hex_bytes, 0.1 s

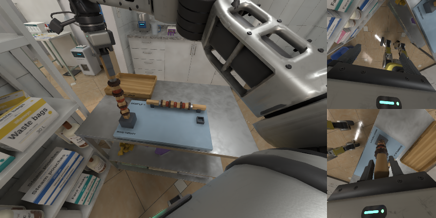R -199 190 380, 0 100 0, -57 0 82, 42. L -358 124 33, 0 100 0, 90 0 44, 110. Head -26 47. Camera 545, 0 73 69, 100 0 0

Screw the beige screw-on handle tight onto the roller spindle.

8008008007FF8005E29D2800800800800800800000800800
